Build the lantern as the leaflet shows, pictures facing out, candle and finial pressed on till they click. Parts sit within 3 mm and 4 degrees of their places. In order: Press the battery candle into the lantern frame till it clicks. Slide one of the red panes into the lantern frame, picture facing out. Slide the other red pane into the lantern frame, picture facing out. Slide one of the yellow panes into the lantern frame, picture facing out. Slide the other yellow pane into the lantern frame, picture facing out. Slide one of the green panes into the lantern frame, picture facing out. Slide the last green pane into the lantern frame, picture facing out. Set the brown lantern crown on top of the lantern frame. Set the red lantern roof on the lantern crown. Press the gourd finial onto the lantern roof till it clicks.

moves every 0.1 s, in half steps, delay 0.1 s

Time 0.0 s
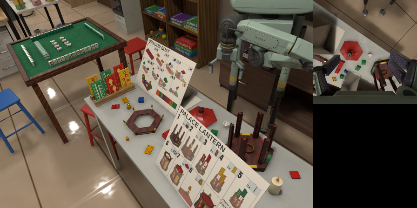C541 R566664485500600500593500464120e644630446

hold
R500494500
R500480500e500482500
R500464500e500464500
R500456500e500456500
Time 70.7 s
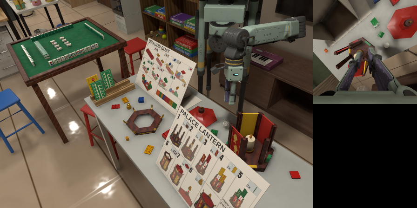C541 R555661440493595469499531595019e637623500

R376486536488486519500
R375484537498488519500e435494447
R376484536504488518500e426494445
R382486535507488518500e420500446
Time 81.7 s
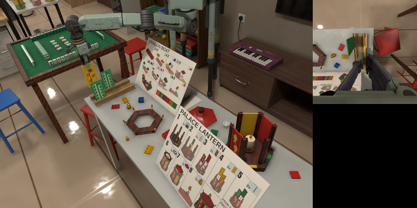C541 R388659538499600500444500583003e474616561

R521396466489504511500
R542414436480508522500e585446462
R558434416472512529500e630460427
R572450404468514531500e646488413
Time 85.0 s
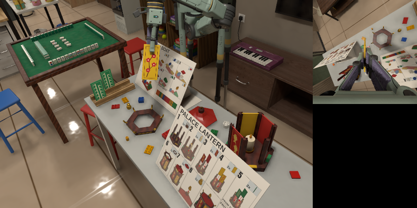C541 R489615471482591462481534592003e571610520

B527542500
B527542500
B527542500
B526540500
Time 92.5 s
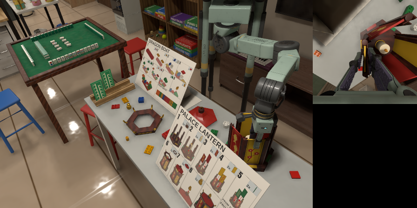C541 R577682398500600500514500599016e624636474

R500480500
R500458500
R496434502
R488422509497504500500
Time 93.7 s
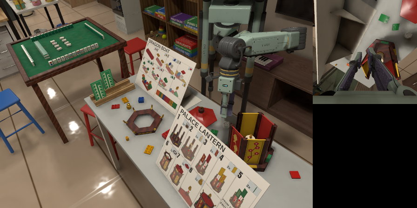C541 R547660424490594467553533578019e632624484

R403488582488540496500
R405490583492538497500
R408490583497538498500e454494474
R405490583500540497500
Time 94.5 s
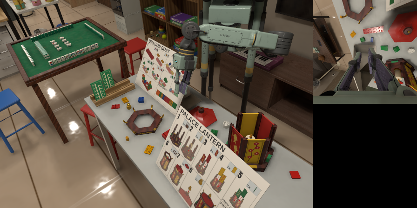C541 R507656459476592470588534533019e609623472

R410488580498538499500e421486484
R413490577497536500500e420486489
R417490575497534500500e417494489
R427492565497530500500e417518483
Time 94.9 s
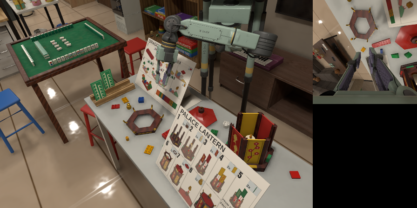C541 R488653476470592475594533507022e591620469

R445494548497524500500e431524487
R463496532498516499500e456512494
R482496517500508500500
R494498505
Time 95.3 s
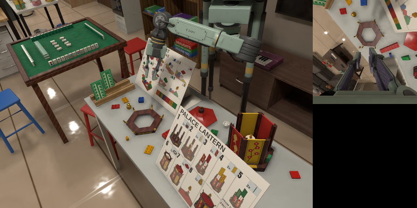C541 R479652484467592478594532495022e580623468

hold
hold
B499499500
B497494500
B493485500
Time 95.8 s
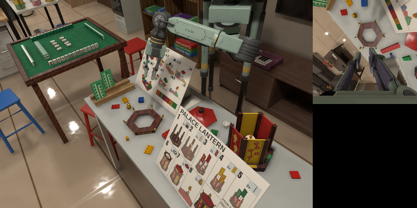C541 R479652484467592478594533495022e580623468

B490478500
R498500503 B488476500
B490480500
B495490500
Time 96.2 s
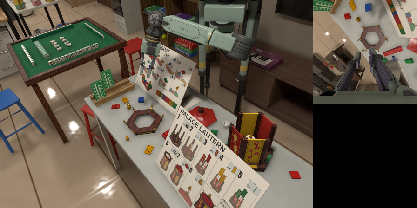C541 R471652492467592478594533495022e572623476

hold
hold
hold
hold
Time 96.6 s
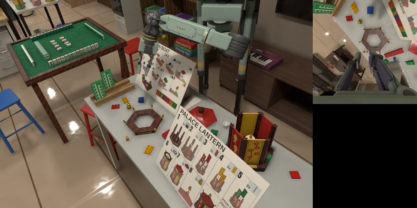C541 R471652493467592478594533495022e572623476

hold
hold
R487500510500506500500
R470500525498512499500
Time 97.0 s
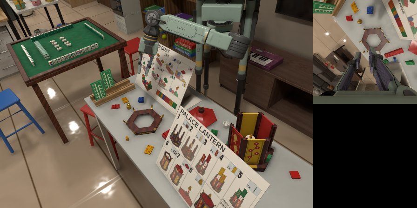C541 R470652494466592479594533493022e571623476

R451502543496520499500
R433502560496526499500
R418502573496532499500
R410502580494536501500
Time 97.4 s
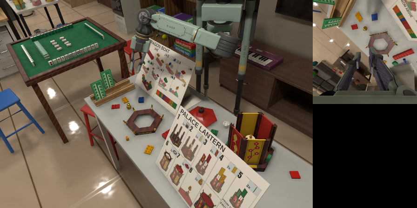C541 R456653505464592483592531475022e557621478

R408502583493538502500
R407500584493538502500
R408500583493538499500
R408502583492538497500
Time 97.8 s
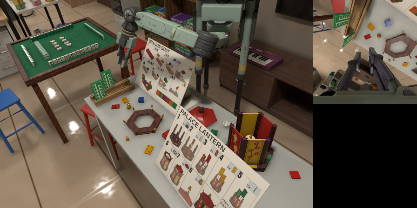C541 R436653523461591489581529449022e536620486

R409502581494538488500
R414502578496536479500
R424502568498532470500
R433502560500528464500
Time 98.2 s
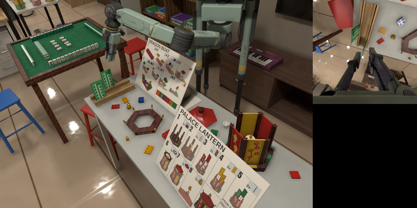C541 R418653540473596495568515428022e512620504

R445504551501524466500
R456510544502520471500
R463512535503516477500
R475520526501512483500
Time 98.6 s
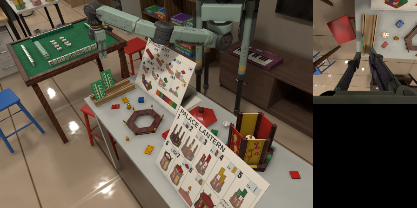C541 R408655549496600500558503419022e494623531

R487532513499506492500
R495528504500502497500
R498514499
hold
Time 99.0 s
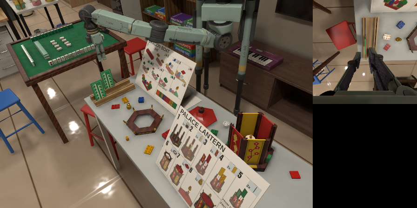C541 R406660551500600500556500417022e491626537

hold
hold
hold
Re500492503
Re504482505
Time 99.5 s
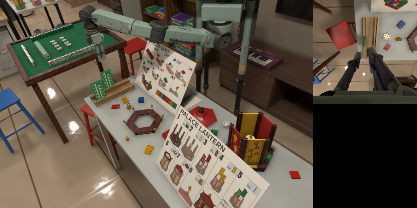C541 R406660551500600500556500417022e491625537

R500500500e505476506
Re506478505
Re505480506
Re505480509
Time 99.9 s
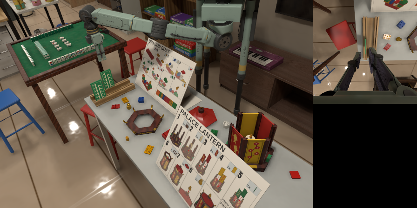C541 R406660551500600500556500417022e493620538

Re506478512
Re505478514
hold
hold
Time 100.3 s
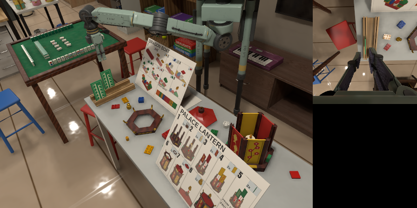C541 R406660552500600500556500417022e494617540

hold
R500516497
R500534497
R500548497
R500554500
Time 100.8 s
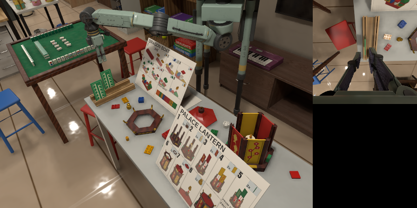C541 R406665551500600500556500417022e494617537

R500552500
R500540500
R500522500
hold
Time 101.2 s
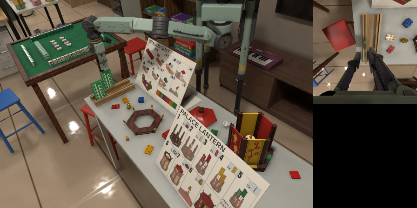C541 R406674551500600500556500417022e494620533

hold
hold
R500512500
R500526500500500500493e498516486
R500540500e496522482
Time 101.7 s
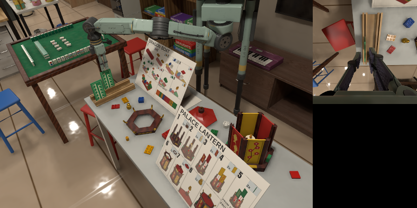C541 R406676551500600500556500417022e494621532

R500546500
R500542500
R500532500
R501516498
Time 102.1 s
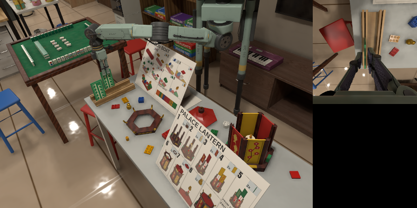C541 R406685551500600500556500417015e494624530

hold
R500500500
R500500500500500500485
hold
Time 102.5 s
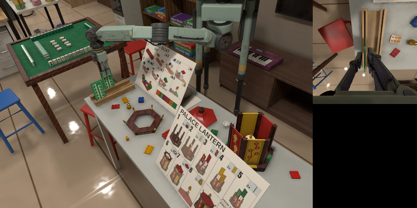C541 R406687551500600500556500417015e494625529

hold
hold
hold
hold
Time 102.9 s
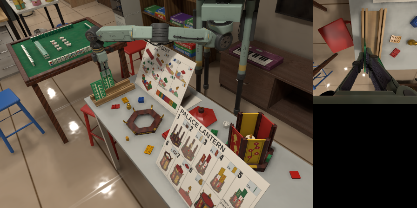C541 R406687551500600500556500417003e494625529

hold
hold
R500478500
R501454498
R508426493498494503500
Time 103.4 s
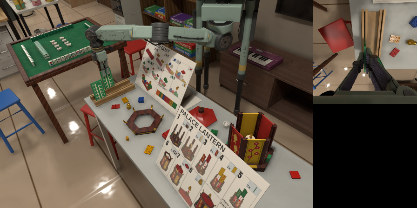C541 R406682551500600500556500417003e494623530

R522412484498484506500e526468472
R548410461497466510500e554468423
R572424440498448516500e580470387
R588428429498440522500e596478377
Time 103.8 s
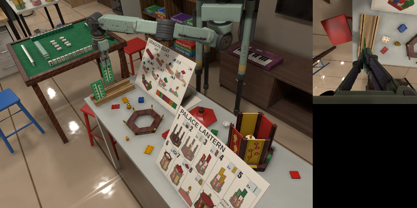C541 R415664543492600497573504432003e505615516

R592430427500438523500e595502384
R592432427503436522500e590522397
R590436426506436522500e595510417
R593440423507436521500e607490434
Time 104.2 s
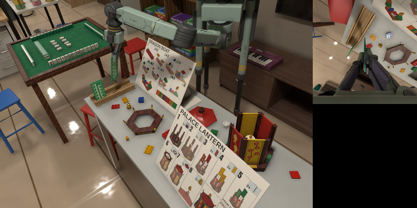C541 R435650528476597491594521472003e527616493

R596446422508438519500e601502442
R599456422511438516500e602512447
R602462417513436515500e610504456
R603468416512436514500e613496469
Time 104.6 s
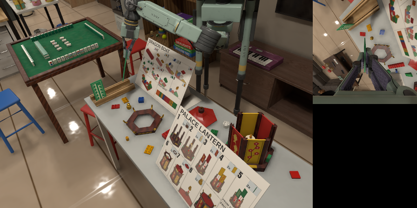C541 R456639511468593484592534518003e550617482

R605474417511438511500
R608484417513438510500
R605492417512438507500
R606496415511438506500e610496505
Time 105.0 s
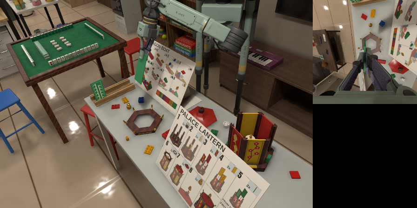C541 R479635493469592477570539560003e575617479

R605500417509440505500e607496512
R608500417511438506500
R607502418511440506500
R605502417514440505500
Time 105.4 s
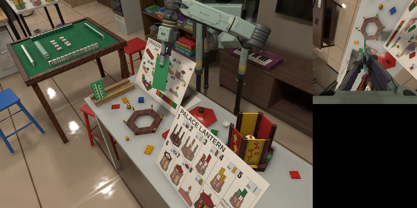C541 R502635475476593472535535587003e597618482

R604500419514440505500
R603500420516442505500
R603500420516442505500
R601500422520442503500
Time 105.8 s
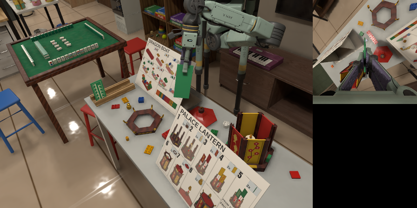C541 R524635458483595474492525597003e612620487

R599502425522442502500
R599502425521442499500e528478529
R600500423522442497500e516470528
R598498426524444496500
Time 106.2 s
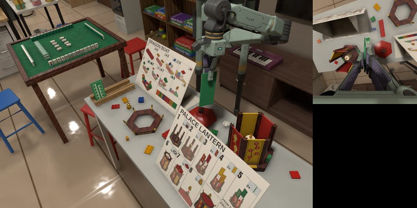C541 R546635442492599486452508587003e618617492

R598502426522444494500
R582506437516452492500
R564512451512462491500
R539526469508476493500
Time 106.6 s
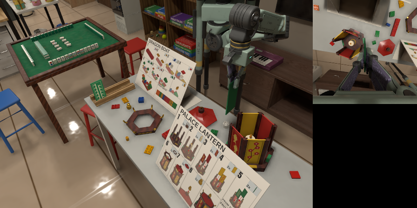C541 R564636428498600499424499565003e616615492

R515536487502490497500
R504526495
hold
hold
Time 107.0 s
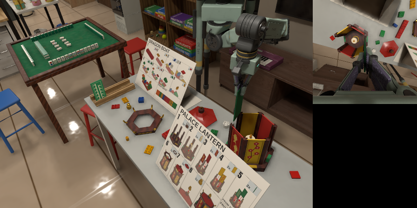C541 R566641426500600500421500561003e617618491

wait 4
R497502500
R497508500
R497512500
R498512499
